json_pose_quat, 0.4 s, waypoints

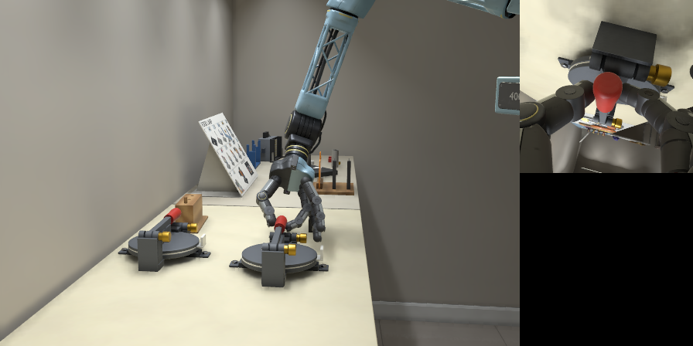R 581 -362 981, 44 51 -74, -87 45 -21, 20, tips 0 -22 175, 30 95 176, 0 21 177, -30 95 176. Camera 1141 933 1345, -36 -92 -17, -93 36 0
{"arm": {"position": [0.581, -0.362, 0.981], "rotation": [0.345, -0.516, 0.778, 0.096], "gripper": 0.020, "thumb": [0.000, -0.022, 0.175], "index": [0.030, 0.095, 0.176], "middle": [0.000, 0.021, 0.177], "ring": [-0.030, 0.095, 0.176]}}

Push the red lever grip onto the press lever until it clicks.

{"arm": {"position": [0.584, -0.344, 0.981], "rotation": [0.346, -0.507, 0.784, 0.093], "gripper": 0.005, "thumb": [0.000, 0.009, 0.159], "middle": [0.000, -0.026, 0.149]}}
